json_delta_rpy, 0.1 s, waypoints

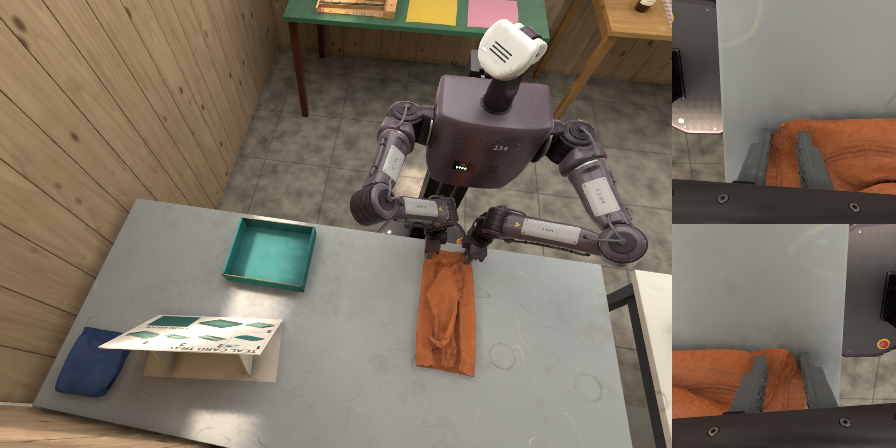R 256 -60 15, 11 7 -99, -99 -1 -11, 30. L 258 71 15, 11 -7 -99, 99 1 11, 24. Base. Camera 840 -258 1231, -46 -11 -88, -18 98 -3

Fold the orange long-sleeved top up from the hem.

{"right": {"position": {"x": 4.9, "y": -0.1, "z": -1.4}, "rotation": {"roll": -0.2, "pitch": -1.2, "yaw": -0.4}, "grip": 0.27}, "left": {"position": {"x": 3.7, "y": -0.3, "z": -1.3}, "rotation": {"roll": 0.1, "pitch": 0.4, "yaw": 0.1}, "grip": 0.12}, "base": {"forward": 0.4, "left": 0.0, "turn_left": 0.0}}
